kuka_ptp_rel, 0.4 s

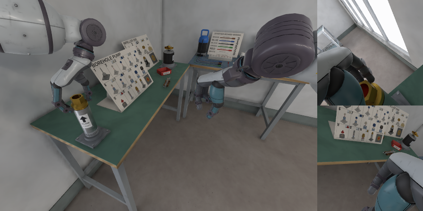R joints 129 59 -82 132 -107 73 -129, 617 -126 211, -1 1 -100, 90 43 0, 16, tips 21 33 153, 23 84 155, 9 54 93. L joints -23 133 54 99 119 -113 -166, 644 345 199, 0 -1 -100, 87 -50 1, 59, tips 20 -17 153, 33 -96 155, 9 -96 155. Torso joints 330. Base. Camera 252 6 494, 80 6 -60, 7 -100 0

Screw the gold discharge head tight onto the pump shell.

R: PTP_REL {A1 0.03, A2 -0.03, A3 0.01, A4 0.03, A5 -0.01, A6 0.04, A7 0.05}
R: GRIP(15.1)
L: PTP_REL {A1 -0.01, A2 -1.74, A3 -2.44, A4 -6.55, A5 15.19, A6 5.83, A7 25.64}
L: GRIP(71.5)
L: SET_thumb({thumb_x 0.7, thumb_y 1.2, thumb_z 0.1})
L: SET_index({index_x 0.0, index_y -3.9, index_z 0.0})
L: SET_middle({middle_x 0.0, middle_y -2.6, middle_z 0.0})
